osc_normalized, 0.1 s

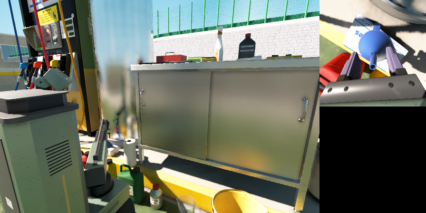R 659 603 175, 22 21 -95, 70 -71 0, 55. Base. Camera -429 -650 848, 86 47 -22, 48 -88 -2

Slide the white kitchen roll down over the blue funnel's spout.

[0.000, 0.000, 0.036, 0.000, 0.000, 0.000, -0.17, 0.000, 0.000, 0.000]
